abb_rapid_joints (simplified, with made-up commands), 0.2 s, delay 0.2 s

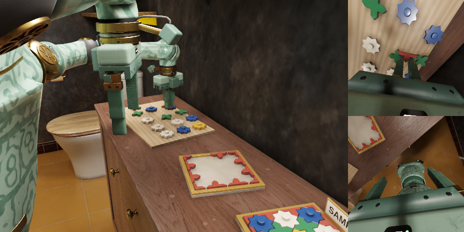R joints 136 13 -89 105 -96 110 -123, 412 3 1000, 0 0 -100, 0 -100 0, 110. L joints 49 88 -34 87 122 -107 -18, 448 597 815, 0 1 -100, 76 65 1, 13. Torso joints 166. Base. Camera 515 -450 1169, -5 93 -36, 100 4 -3
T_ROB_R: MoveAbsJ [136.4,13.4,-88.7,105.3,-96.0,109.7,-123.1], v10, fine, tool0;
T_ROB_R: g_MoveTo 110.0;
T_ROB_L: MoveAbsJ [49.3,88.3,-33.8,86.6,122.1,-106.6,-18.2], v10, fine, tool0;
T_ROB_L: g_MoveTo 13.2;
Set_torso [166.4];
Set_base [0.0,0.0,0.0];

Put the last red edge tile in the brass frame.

T_ROB_L: MoveAbsJ [55.5,78.5,-33.8,98.5,121.4,-118.2,-2.9], v300, fine, tool0;
T_ROB_L: g_MoveTo 0.2;
Set_base [-0.1,0.1,0.0];
